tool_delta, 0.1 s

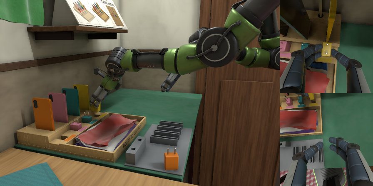R 101 194 844, -52 84 17, 31 0 95, 14, tips 0 -16 145, 12 15 146, -12 15 147. L -180 262 869, -55 82 15, 29 2 96, 19, tips 0 18 145, 12 -17 146, -12 -18 146. Base. Camera 350, 0 25 97, 100 1 0

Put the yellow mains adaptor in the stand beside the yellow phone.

R500500500500500500501t500500500i500500500m500500500 L501500498500498500485t500488496i500512496m500512496 B500500500
